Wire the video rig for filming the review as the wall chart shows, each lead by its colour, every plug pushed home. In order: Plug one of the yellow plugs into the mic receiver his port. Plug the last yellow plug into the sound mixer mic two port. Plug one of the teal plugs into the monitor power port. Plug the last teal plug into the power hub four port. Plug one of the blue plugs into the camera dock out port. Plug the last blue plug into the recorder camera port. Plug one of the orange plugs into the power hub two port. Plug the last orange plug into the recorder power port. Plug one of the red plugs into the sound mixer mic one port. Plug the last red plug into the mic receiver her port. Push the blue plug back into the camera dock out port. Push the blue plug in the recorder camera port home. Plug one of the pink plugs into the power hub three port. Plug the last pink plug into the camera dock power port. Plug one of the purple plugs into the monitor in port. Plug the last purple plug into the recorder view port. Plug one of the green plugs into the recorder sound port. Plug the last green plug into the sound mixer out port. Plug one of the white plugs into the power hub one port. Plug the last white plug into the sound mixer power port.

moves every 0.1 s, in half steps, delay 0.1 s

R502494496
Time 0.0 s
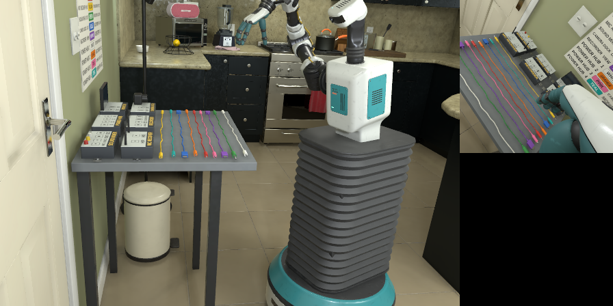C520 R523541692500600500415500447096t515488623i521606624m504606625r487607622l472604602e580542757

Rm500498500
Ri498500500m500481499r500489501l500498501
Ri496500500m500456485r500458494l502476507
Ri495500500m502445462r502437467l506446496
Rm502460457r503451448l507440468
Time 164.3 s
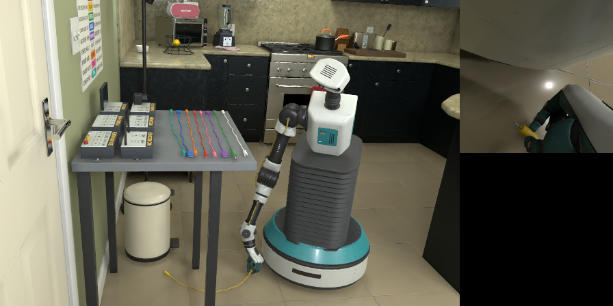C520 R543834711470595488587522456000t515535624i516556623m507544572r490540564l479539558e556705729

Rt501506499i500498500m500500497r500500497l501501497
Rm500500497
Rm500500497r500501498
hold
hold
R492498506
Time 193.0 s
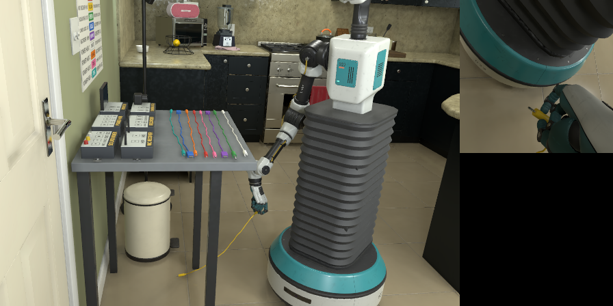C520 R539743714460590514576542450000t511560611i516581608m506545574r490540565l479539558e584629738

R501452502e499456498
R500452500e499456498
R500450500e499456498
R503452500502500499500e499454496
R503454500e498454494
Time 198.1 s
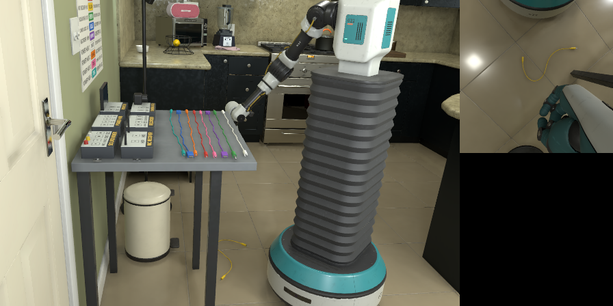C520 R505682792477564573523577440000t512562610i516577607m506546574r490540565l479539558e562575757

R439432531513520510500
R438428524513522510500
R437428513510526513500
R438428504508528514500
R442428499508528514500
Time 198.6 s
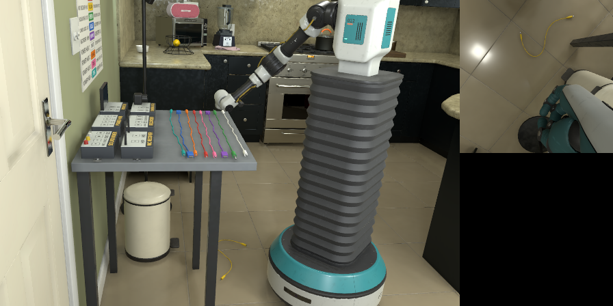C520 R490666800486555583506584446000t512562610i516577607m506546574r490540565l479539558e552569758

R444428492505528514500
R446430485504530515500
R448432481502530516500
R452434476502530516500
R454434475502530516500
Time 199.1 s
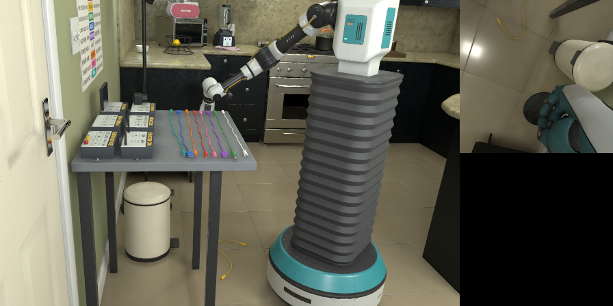C520 R476650799501551586482585450000t512562610i516577607m506546574r490540565l479539558e544563756

R454434469499528516500
R456434468498528517500
R456432465498528517500
R457432463498528517500
R459430459496528518500
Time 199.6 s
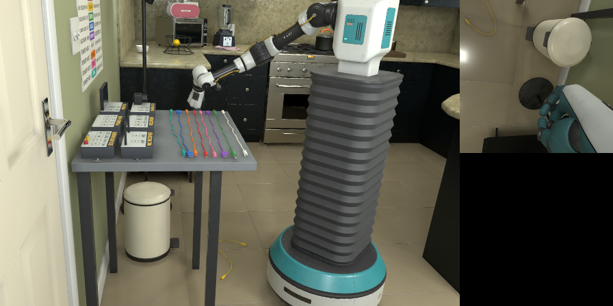C520 R463634791516553583457580458000t512562610i516577607m506546574r490540565l479539558e536556753

R459430456496528518500
R461428455494526519500
R462430453494526519500
R461426449493526520500
R463430445490526520500
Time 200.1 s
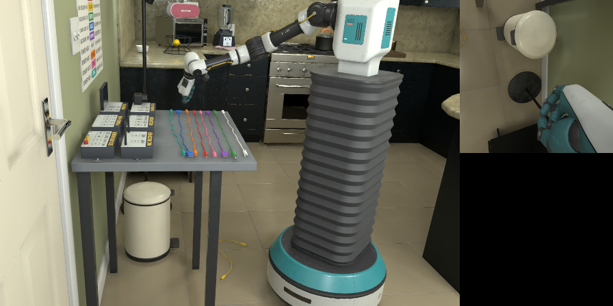C520 R453619781525559577438571466000t512562610i516577607m506546574r490540565l479539558e532552752

R467430443489524518500
R468430441489524518500
R470432437487524520500
R471432435486524521500
R474434432484522519500
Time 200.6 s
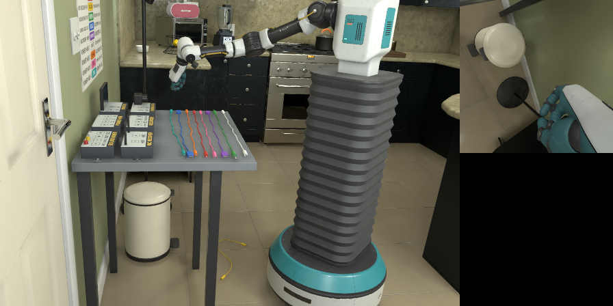C520 R444604767530570564421556475000t512562610i516577607m506546574r490540565l479539558e527547748

R475436431484522519500
R479438428483520518500
R480440430483520518500
R483438430483518518500
R484438429480518517500
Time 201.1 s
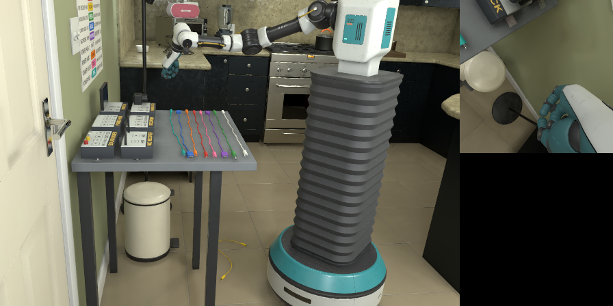C520 R436589749528583548410539484000t512562610i516577607m506546574r490540565l479539558e524544743

R485434431480518517500
R487434432480518517500
R490438437482516516500
R492442443482514513500
R496452455486512511500
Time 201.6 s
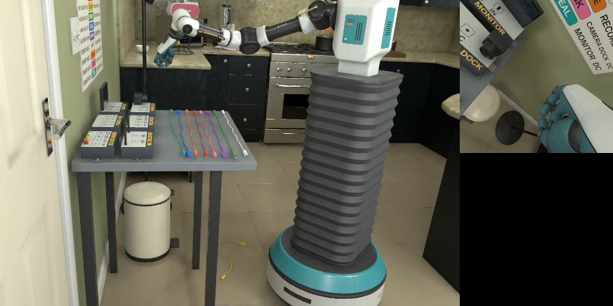C520 R431575732521593531403524493000t512562610i516577607m506546574r490540565l479539558e521543738

R497462467489510508500
R501478484
R504488495
hold
hold
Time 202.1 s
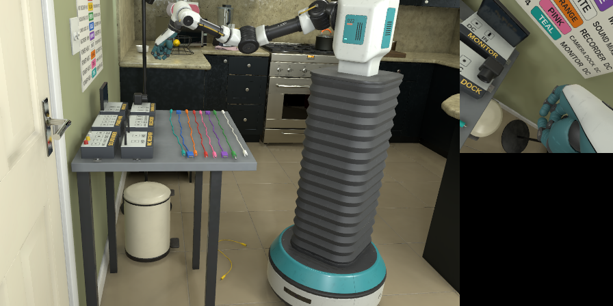C520 R430568724517596522402518498000t512562610i516577607m506546574r490540565l479539558e520542735

hold
hold
hold
R507496500
hold
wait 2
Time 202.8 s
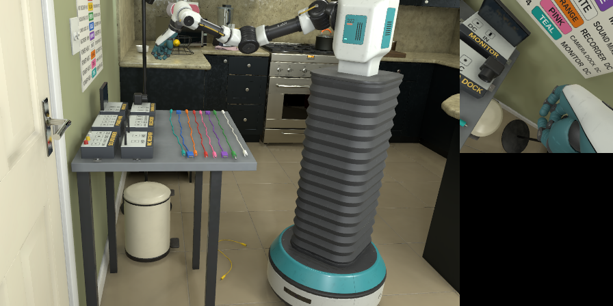C520 R430568724517596522402518498000t512562610i516577607m506546574r490540565l479539558e520542736

Rt501509494i500501501
Rt498496504i499506509
Rt495472514i498516516
Rt502441515i499521514r500500501l500500501
Rt505437508i501519506
Rt506459500i501510501
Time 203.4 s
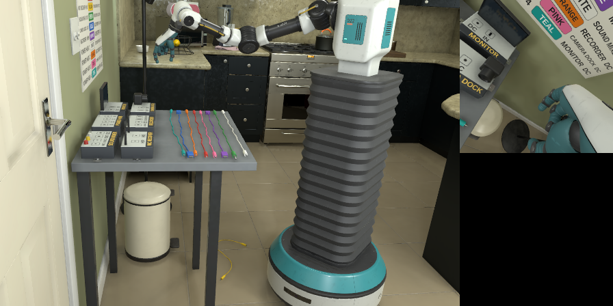C520 R430568724517596522402518498036t510521627i514599624m506544574r490540565l478539559e520542736

Rt504478496i501504499
Rt501491498
hold
B500499499
B501497492
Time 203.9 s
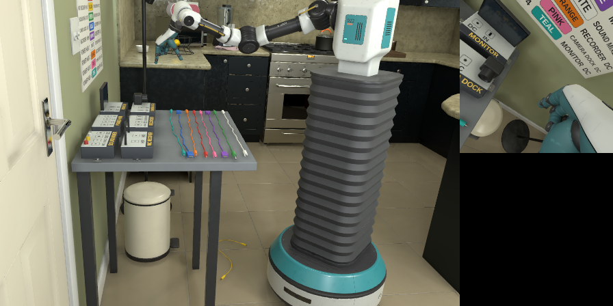C520 R430568724517596522402518498069t515488623i516601625m506544574r490540566l478539559e520542736

B502493481
R502496503498500501500 B503488469
B504483458
B505479447
R503498500 B505476438
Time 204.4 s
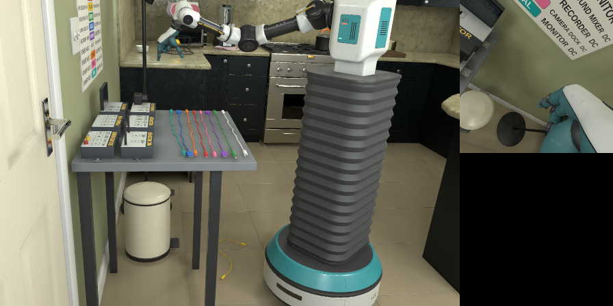C520 R430568747519596520402517508070t515488623i516601625m506544574r490540566l478539559e520541747

B506473431
B506471426
B506470422
B506469419
B506468419
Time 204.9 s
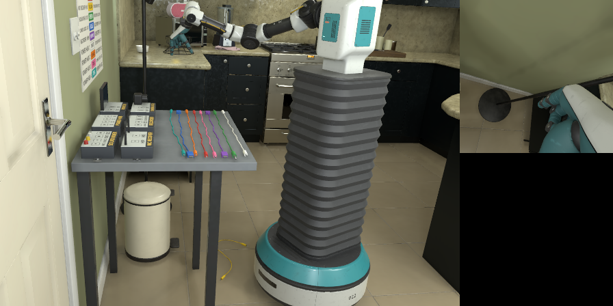C520 R438568805523596514407518533070t515488623i516601625m506544574r490540566l478539559e525542781

B506469420
B506470423
B506473431
B505475438
B505479446
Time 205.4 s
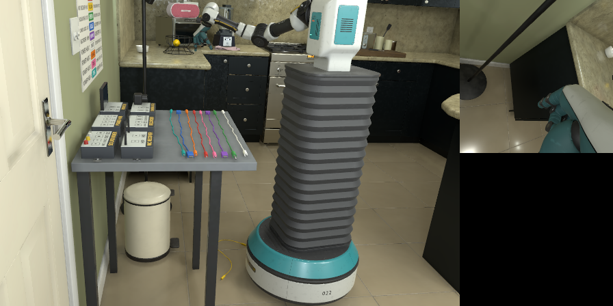C520 R465568866526596507421518559070t515488623i516601625m506544574r490540566l478539559e544542820

B504483456
B503488467
B502493480
B501497491
hold
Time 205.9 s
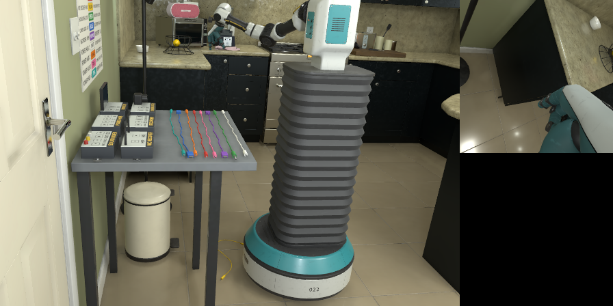C520 R479568885527596504427517567070t515488623i516601625m506544574r490540566l478539559e552542831

hold
hold
hold
hold
hold
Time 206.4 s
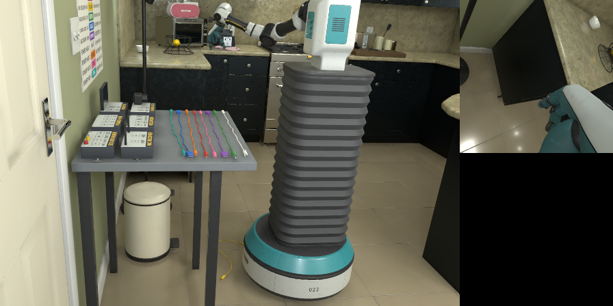C520 R479568885527596504427517567070t515488623i516601625m506544574r490540566l478539559e552542831

hold
hold
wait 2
R500514490500492497500t500514501i499492500
R496534481498482494500t500516501i499489500
R491556472497474492500t500514501i500490500
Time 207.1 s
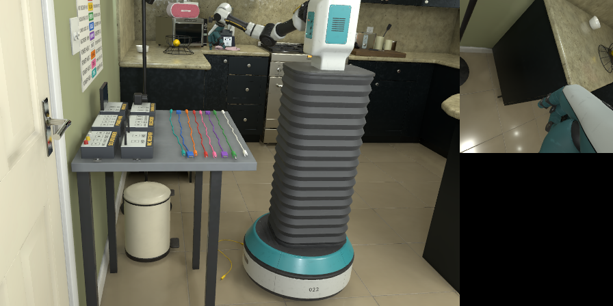C520 R479568884527596505427518566066t515491624i515600626m506544574r490540566l478539559e552542831

R490562470497470490500t500512500i500490500
R491570464497466490500t500513500i500488500
R491572462497466490500t500512500i500489500
R493576460496464491500t500511500i500489500
R495576461496464491500t500509500i500488500
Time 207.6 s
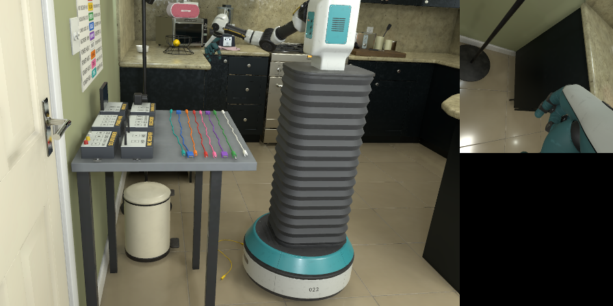C520 R476585877534594510414526544032t515515624i515580626m506544574r490540566l478539559e552549827

R500578460497464492500t500509500i500487500
R500578457497464492500t500509500i500493500
R503580455497464492500t500505500i500493500
R505580454495464494500t500504500
R509582453496464495500t500502499i500496499
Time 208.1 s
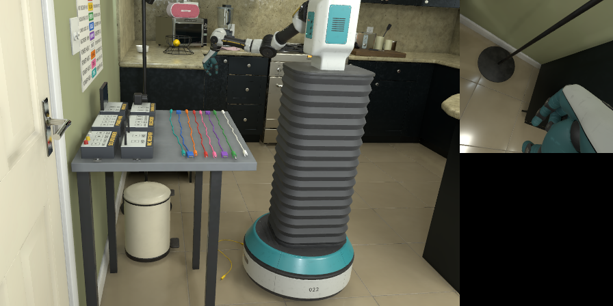C520 R475605868536591518407534515012t515528625i515565626m506544574r490540566l478539559e552556822

R509580453496464495500t501508498i502491498m500500499r500501499l501500499
R513582450496464495500t500502500i500500499m500500501r500500501l501500500
R513582448495464496500i500502501r500500501
R517584447496464498500m500500501l500500501
R519582446494464499500
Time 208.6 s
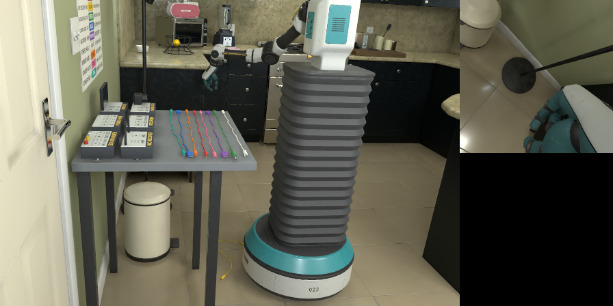C520 R478627856534590526409539485005t515532624i516560625m506544575r490540566l479539559e554564816

R525584444494464499500
R527584442494464499500
R530582440496464501500
R531580439497464502500
R536580438497466502500
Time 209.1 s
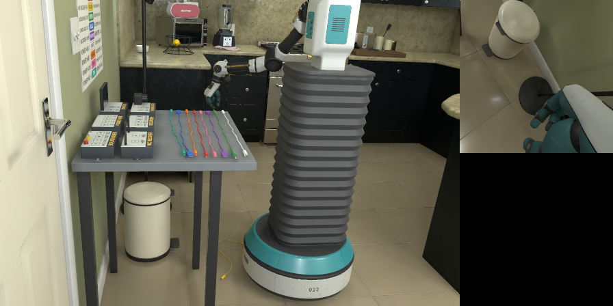C520 R482648843526591531419538456007t515531624i516562626m506544575r490540566l479539560e558572809

R539578438495466504500
R539574438495468504500
R540574437495468504500
R542572436496470505500
R547570437496470505500
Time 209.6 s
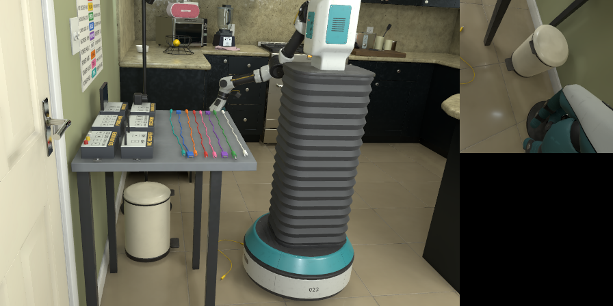C520 R491668828514593534434534433007t515531624i516562626m506544575r490540566l479539560e564580801

R551568434496470505500
R552566433496472505500
R553562435498472507500
R555560433499474508500
R557558432499474508500
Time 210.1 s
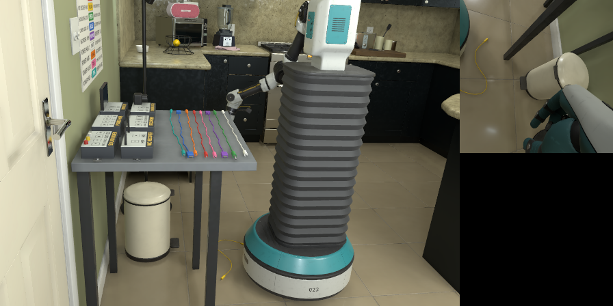C520 R503686812501594533451530418007t515531624i516562626m506544575r490540566l479539560e570585794

R559556433498474507500
R555548441498476507500
R550540447498480507500
R540530457499486506500
R530522467501490504500
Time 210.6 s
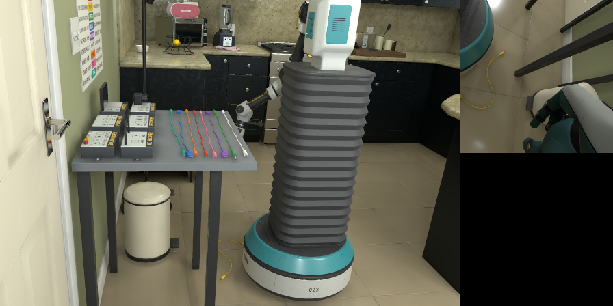C520 R515700797488594531468526409007t515531624i516562626m506544575r490540566l479539560e578590786

R516508481500494503500
hold
hold
R500498500
hold
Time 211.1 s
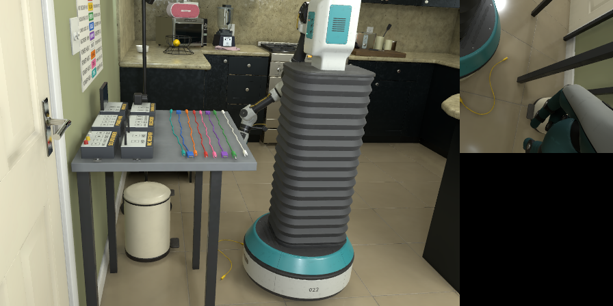C520 R519703793485594530472525407007t515531624i516562626m506544575r490540566l479539560e580590784

hold
hold
R499502498e498506501
R500510497e498514501
R502520499e500522500
R502526499e501530502
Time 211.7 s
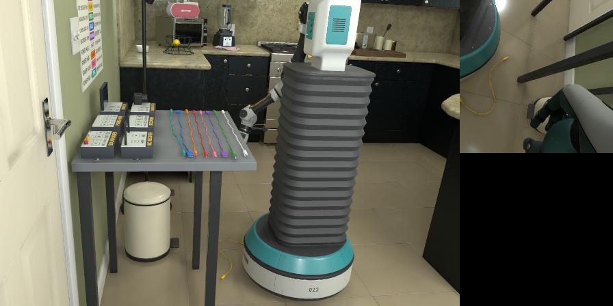C520 R519705793485594530472525407007t515531624i516562626m506544575r490540566l479539560e579593784

R500532500e502538503
R500536500e504544502
R502544499e500546500
R502550499e492546499
R500552497e486546498
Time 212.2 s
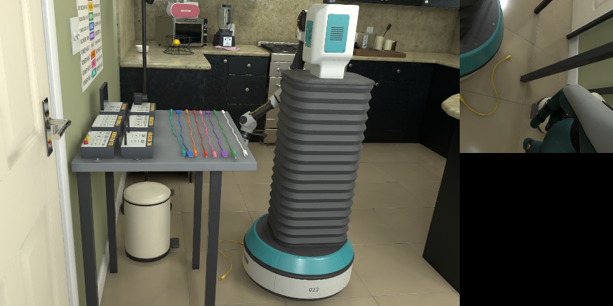C520 R520713793485594530472525407007t515531624i516562626m506544575r490540566l479539560e580601784

R500546500e493546500
R500540500e501546502
R502538499502500499500e505546504
R502540499e503546500
R502542499e501546502
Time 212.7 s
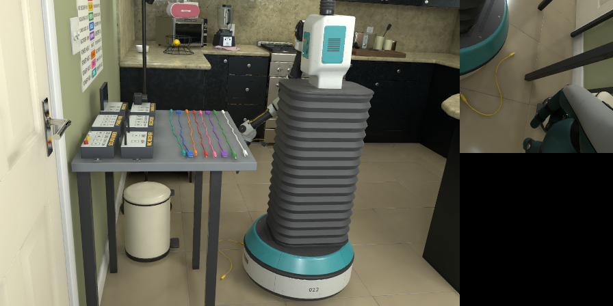C520 R520726793485594530472525407007t515531624i516562626m506544575r490540566l479539560e579612784

R500544500e500546503
R502542499e504548505
R502542499e502548503
R502540499e502546503
R502540499e502546503
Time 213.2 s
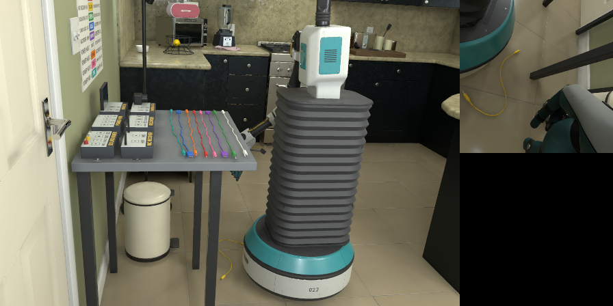C520 R520737793486594530472525407007t515531624i516562626m506544575r490540566l479539560e580624784

R502538499e504546505
R502540499e502546503
R500542500e501546504
R500540500e504548505
R502544499e501548504
